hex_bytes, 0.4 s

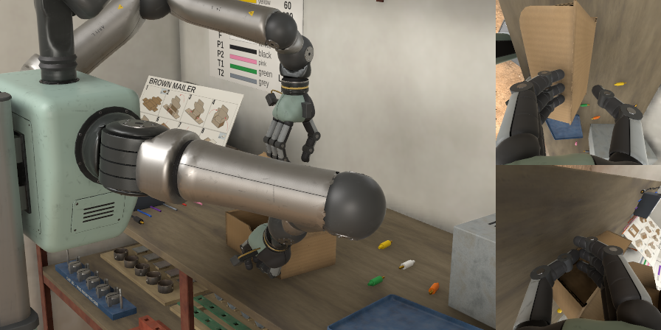R 18 702 1574, -23 65 73, -52 -71 47, 0, tips 0 -7 144, 23 2 146, 0 7 147, -23 3 146. L 97 514 1712, -1 100 1, 85 0 52, 43, tips 0 31 145, 23 -30 147, 0 -29 146, -23 -29 146. Base. Camera 1591, 0 30 96, 100 1 0

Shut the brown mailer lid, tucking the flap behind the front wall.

800800800800800800FF68008008008008008008008008008008008008096389B37078047F1A9E80080080080080C7FF800800800800800800800800800
